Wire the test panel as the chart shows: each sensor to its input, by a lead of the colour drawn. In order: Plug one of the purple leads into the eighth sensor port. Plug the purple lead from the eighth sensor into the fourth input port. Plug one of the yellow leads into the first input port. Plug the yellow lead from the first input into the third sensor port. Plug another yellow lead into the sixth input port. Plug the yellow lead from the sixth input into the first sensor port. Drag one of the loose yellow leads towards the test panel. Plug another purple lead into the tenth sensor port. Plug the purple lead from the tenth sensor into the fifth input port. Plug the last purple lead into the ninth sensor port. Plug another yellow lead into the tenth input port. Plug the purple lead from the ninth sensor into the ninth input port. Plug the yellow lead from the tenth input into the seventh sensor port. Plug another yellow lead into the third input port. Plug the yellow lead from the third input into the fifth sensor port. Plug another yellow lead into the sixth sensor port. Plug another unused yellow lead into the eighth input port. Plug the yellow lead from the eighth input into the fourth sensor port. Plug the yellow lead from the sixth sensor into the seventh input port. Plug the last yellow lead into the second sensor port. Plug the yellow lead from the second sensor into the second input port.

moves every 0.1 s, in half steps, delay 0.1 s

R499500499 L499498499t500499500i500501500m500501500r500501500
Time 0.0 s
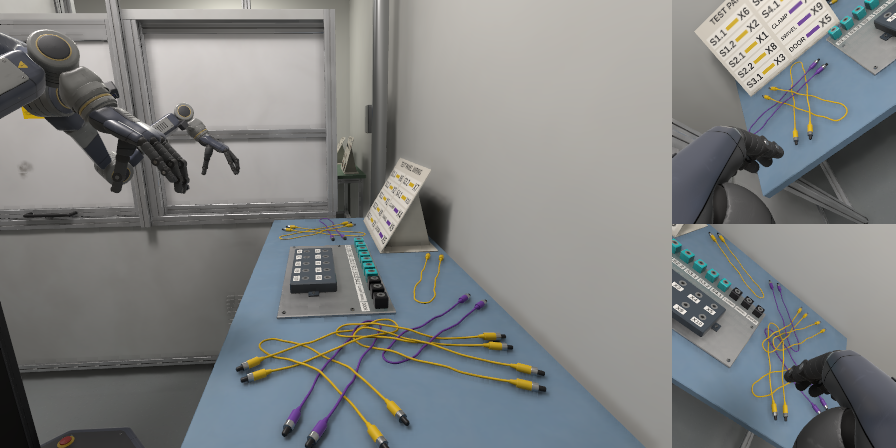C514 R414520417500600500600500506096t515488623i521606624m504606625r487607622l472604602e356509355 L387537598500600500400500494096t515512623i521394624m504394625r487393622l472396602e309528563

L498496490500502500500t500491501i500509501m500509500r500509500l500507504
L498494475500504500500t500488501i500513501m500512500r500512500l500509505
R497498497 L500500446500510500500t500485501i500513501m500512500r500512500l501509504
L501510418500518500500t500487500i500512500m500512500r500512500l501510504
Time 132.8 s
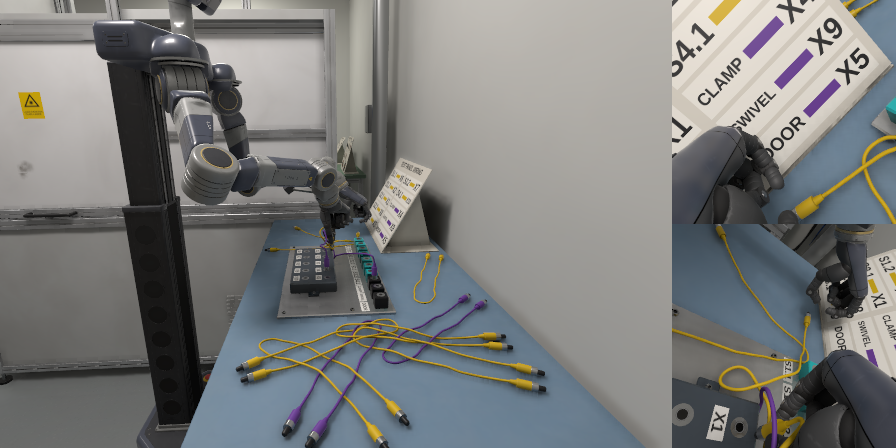C514 R493577516505600501525498597001t515535624i516558626m507545563r490542556l478542551e436518432 L514584580500600500401500515010t517471607i518435607m507457574r490460566l478461560e413547601

R487498502
R479496503e495496493
R475496504
R478494504501500501500
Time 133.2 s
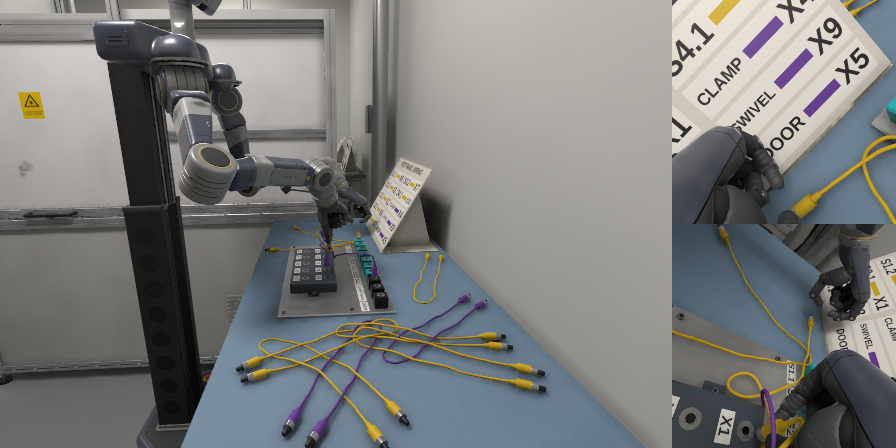C514 R490576516505600501525498597001t515535624i516558626m507545563r490542556l478542551e435517431 L514584580500600500401500515010t517471607i518435607m507457574r490460566l478461560e413547601

R485496502
hold
hold
hold
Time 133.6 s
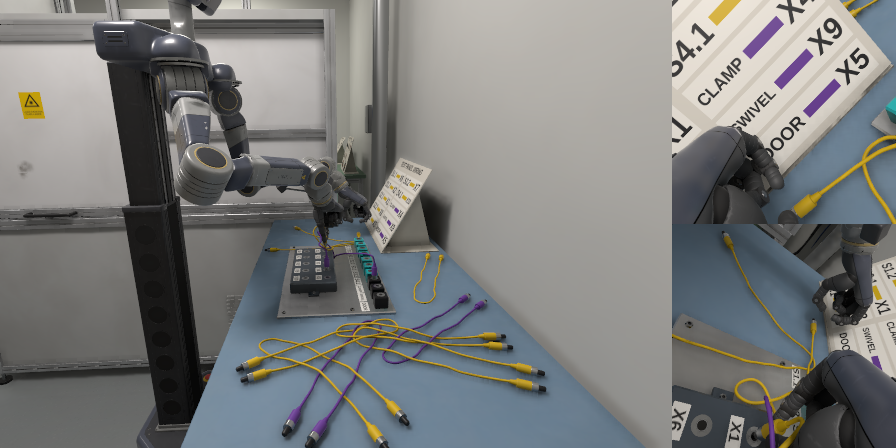C514 R488576516505600501525498597001t515536624i516558626m507545563r490542556l478542551e433517430 L514584580500600500401500515010t517471607i518435607m507457574r490460566l478461560e413547601

hold
hold
hold
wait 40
R499502501
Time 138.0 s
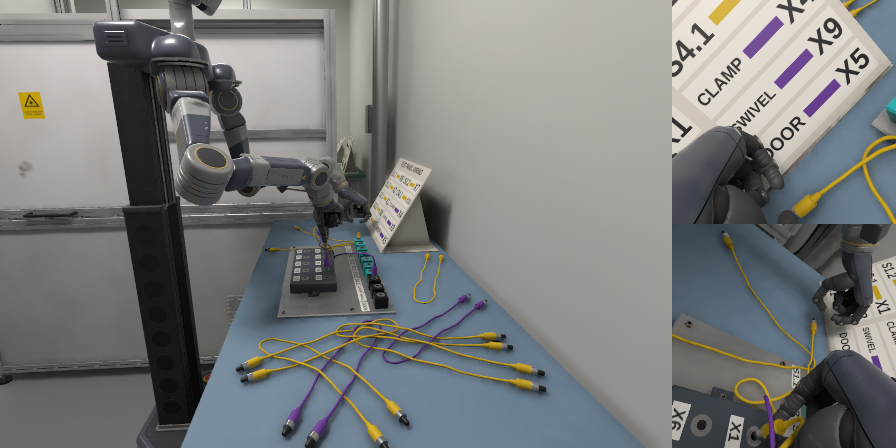C514 R488576516505600501525498597001t514536624i516558626m507545563r490542556l478542551e433517430 L514584580500600500401500515010t517471607i518435607m507457574r490460566l478461560e413547601

R497504500
R497504500
R497504500
R497508500
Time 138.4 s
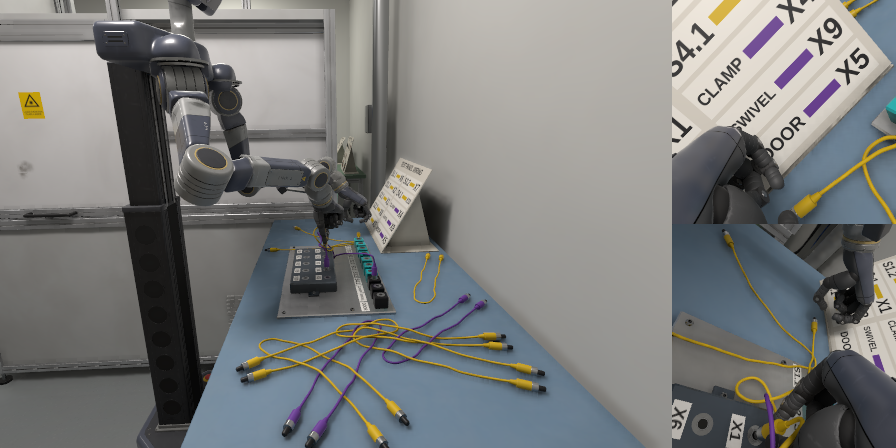C514 R488577516505600501525498597001t514536624i516558626m507545563r490542556l478542551e433518430 L514584580500600500401500515010t517471607i518435607m507457574r490460566l478461560e413547601

R497508500
R497506500
hold
hold
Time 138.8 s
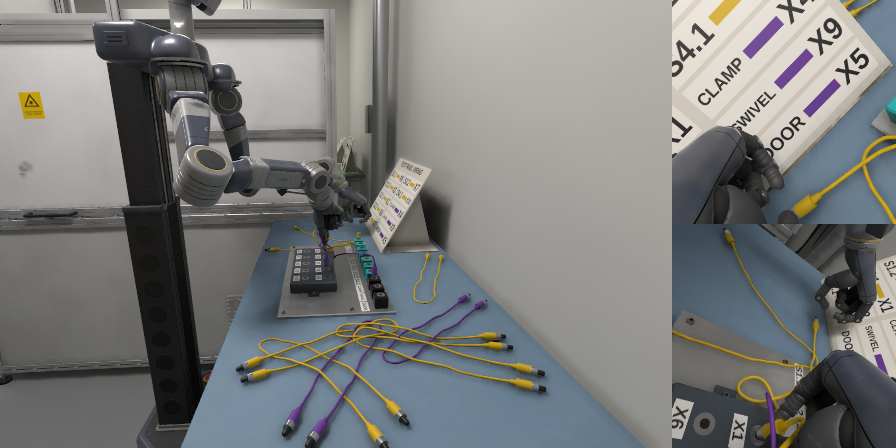C514 R488578516505600501525497597001t514536624i516558626m507545563r490542556l478542551e433518431 L514584580500600500401500515010t517471607i518435607m507457574r490460566l478461560e413547601

hold
hold
R497506500
R497510500
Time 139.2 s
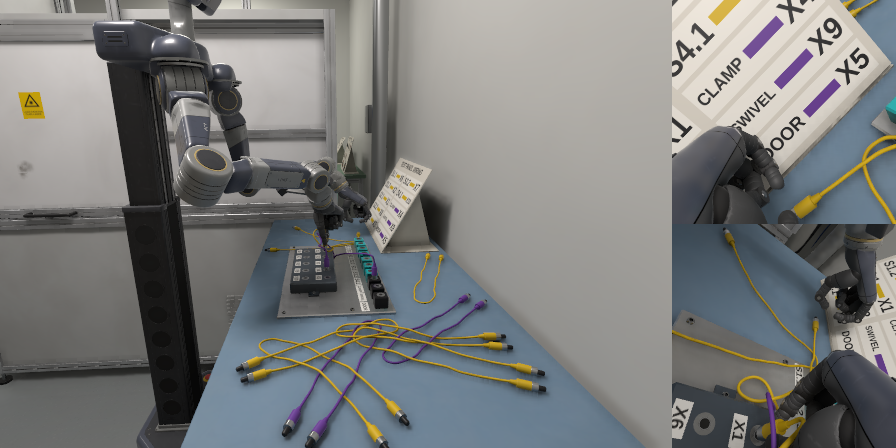C514 R488578516505600501525497597001t514536624i516558626m507545563r490542556l478542551e433518431 L514584580500600500401500515010t517471607i518435607m507457574r490460566l478461560e413547601

R499514499
R499516499
R496520499
R496522499
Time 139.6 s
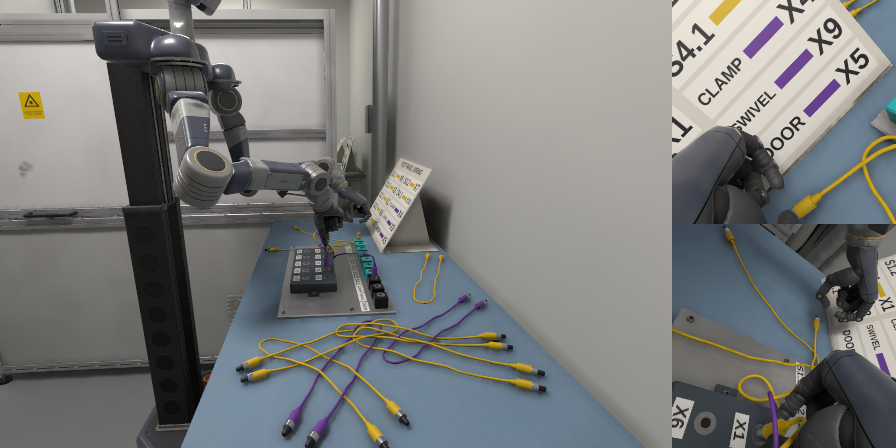C514 R488579517505600502525497597001t513536624i516558626m507545562r490542556l478542551e433519431 L513584580500600500401500515010t517471607i518435607m507457574r490460566l478461560e413547601

R497522497
R499518499
hold
hold
